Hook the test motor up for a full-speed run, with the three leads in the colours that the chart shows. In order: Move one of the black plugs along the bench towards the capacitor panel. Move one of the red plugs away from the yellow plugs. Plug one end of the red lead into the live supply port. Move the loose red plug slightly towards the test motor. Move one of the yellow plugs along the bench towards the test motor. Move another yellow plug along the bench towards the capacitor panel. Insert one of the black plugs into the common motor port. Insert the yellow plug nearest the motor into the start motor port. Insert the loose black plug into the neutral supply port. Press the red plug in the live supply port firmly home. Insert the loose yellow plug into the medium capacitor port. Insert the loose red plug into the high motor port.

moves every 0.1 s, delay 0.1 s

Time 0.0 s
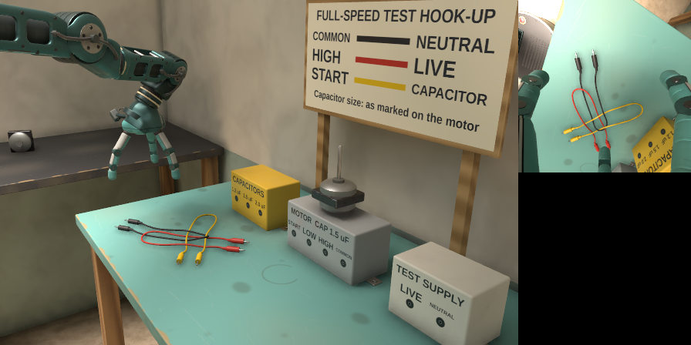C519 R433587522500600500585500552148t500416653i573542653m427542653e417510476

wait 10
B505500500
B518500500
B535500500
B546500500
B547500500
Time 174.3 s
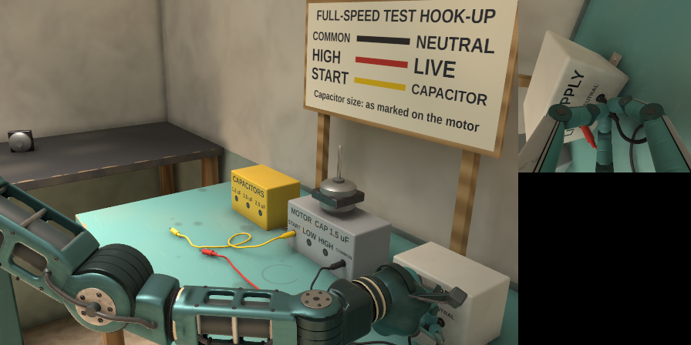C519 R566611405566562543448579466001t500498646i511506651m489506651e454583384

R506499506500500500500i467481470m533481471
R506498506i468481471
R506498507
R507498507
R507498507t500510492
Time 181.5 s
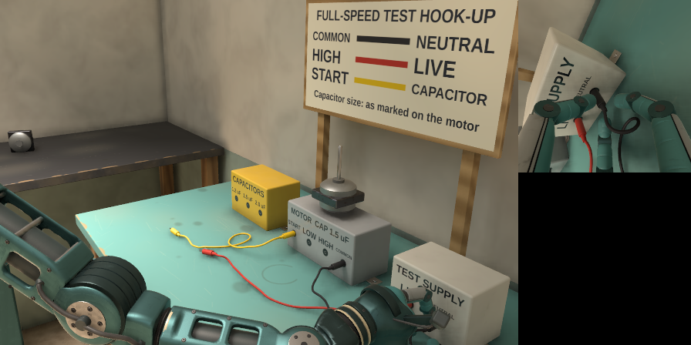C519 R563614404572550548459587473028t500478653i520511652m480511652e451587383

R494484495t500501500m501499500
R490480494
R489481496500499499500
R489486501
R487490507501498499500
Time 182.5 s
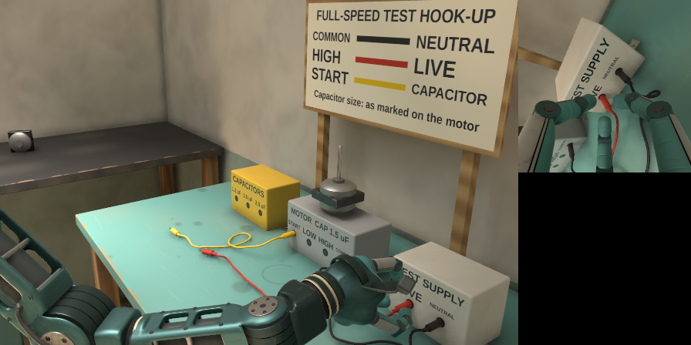C519 R553604410572548550461588472026t500479653i518511653m481511652e440599385

R499508512
R501509507499501501500
hold
R501502501
hold
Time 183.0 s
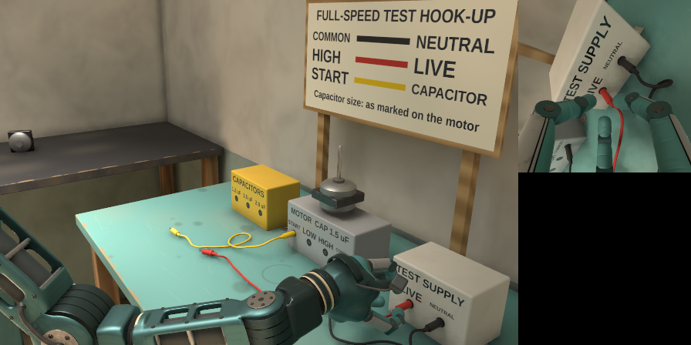C519 R553608414572550548459587472026t500479653i518511653m481511652e438601388

hold
R500502500
R501505500
R502507501
R502507501500501500500
R502507501
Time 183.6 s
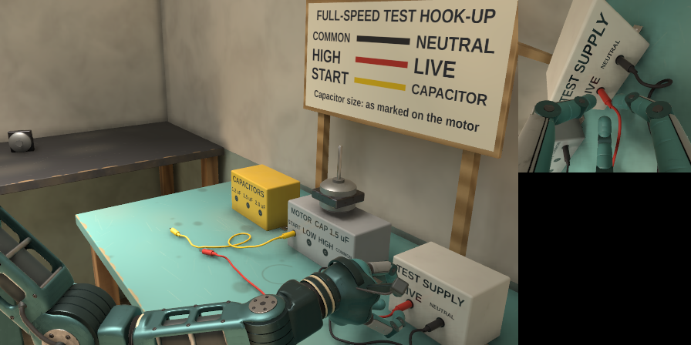C519 R553610415572550548459587472026t500479653i518511653m481511652e439601388

R502507501
R502506502
R502507502
R502507501
R502506501
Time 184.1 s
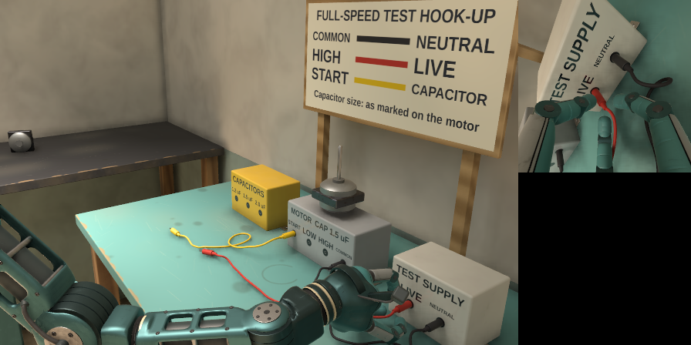C519 R554613416572550548458587473026t500479653i518511653m481511652e439600389

R501504500
hold
hold
Ri497498500m502499500
Ri495497500m504498500
hold
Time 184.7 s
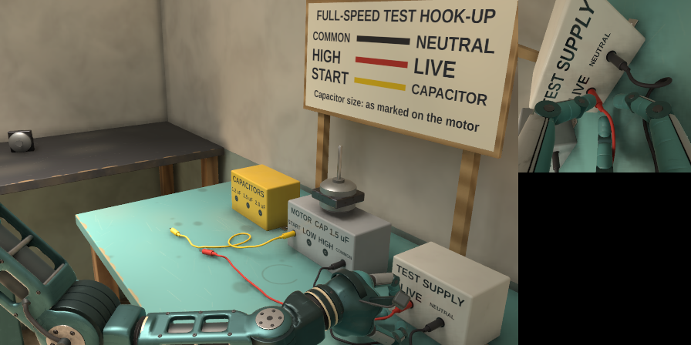C519 R555615416572550548459587473026t500479653i518510653m482511652e440600389

Ri495497500m504498500
Ri495497500m504498500
Ri495497500m504498500
Ri495497500m504497500
Ri495497500m505497500
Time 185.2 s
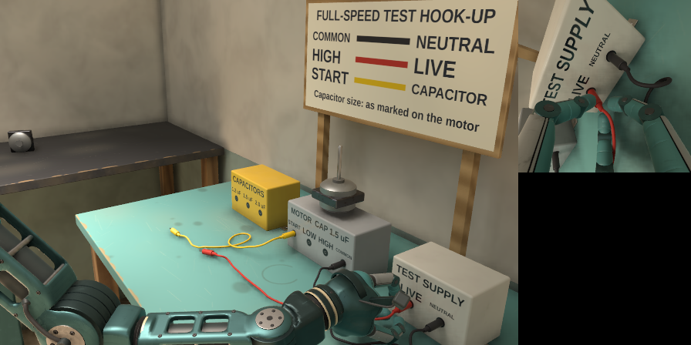C519 R555615416572550548458587473016t500478653i511506653m487507653e440600389

Ri494497500m505497500
Ri494497500m505497500
Ri494497499m505497500
Rm506497499
Ri495497498m507496499
